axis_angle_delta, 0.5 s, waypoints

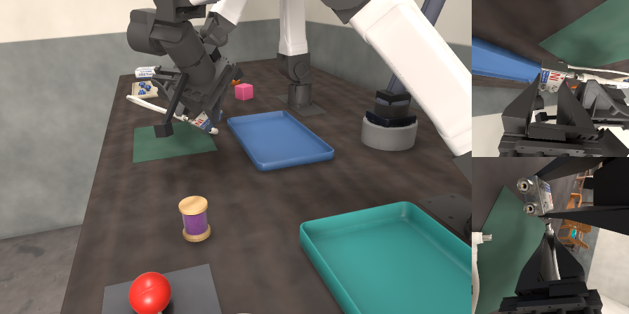R 394 -135 811, 53 68 -51, 24 45 86, 12. L 348 -97 808, -39 -53 -75, 65 -73 18, 34. Camera 438 555 1037, -19 -88 -44, -97 24 -6

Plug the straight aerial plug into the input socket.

right position: 0.0 0.4 -0.4; rotation: 0.59 0.80 0.06 0.9; gripper: 0.2
left position: 0.0 0.0 0.0; rotation: -0.06 -0.37 0.93 0.1; gripper: 2.4
